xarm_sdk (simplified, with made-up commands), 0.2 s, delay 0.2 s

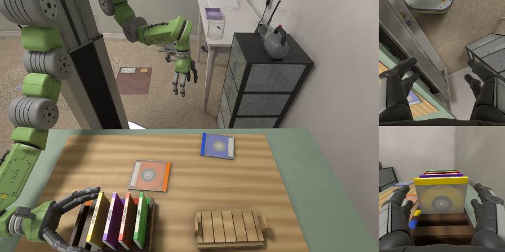R 485 -519 109, 87 50 -1, 50 -87 -1, 126, tips 18 -72 147, 18 72 146, -18 72 146, -18 -72 147. L 423 119 102, 10 1 -99, 0 100 1, 100, tips 18 59 147, 18 -58 147, -18 -59 147, -18 59 147. Base. Camera 770 -545 662, -29 60 -75, 88 47 4
right.set_servo_cartesian([485.3, -519.1, 109.1, -121.7, -89.4, -28.3])
right.set_gripper_position(850)
right.move_thumb(18.4, -72.0, 146.5)
right.move_index(18.4, 72.1, 146.4)
right.move_middle(-18.4, 71.7, 146.5)
right.move_ring(-18.4, -72.4, 146.6)
left.set_servo_cartesian([423.4, 118.6, 101.9, 179.6, 6.0, 179.9])
left.set_gripper_position(677)
left.move_thumb(18.2, 58.6, 146.8)
left.move_index(18.4, -57.9, 146.8)
left.move_middle(-18.4, -58.8, 147.0)
left.move_ring(-18.4, 58.7, 146.5)
base.move(0.0, 0.0, 0.0)

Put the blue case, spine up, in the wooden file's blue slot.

right.set_servo_cartesian([453.1, -493.6, 150.7, -243.1, -70.0, 96.3])
right.move_thumb(18.5, -71.9, 146.6)
right.move_index(18.4, 72.1, 146.5)
right.move_middle(-18.4, 71.6, 146.6)
right.move_ring(-18.4, -71.4, 146.6)
left.set_gripper_position(680)
left.move_thumb(18.2, 58.7, 146.8)
left.move_index(18.4, -57.8, 146.8)
left.move_middle(-18.4, -58.6, 147.0)
left.move_ring(-18.4, 58.4, 146.6)
base.move(0.1, 0.0, 0.0)
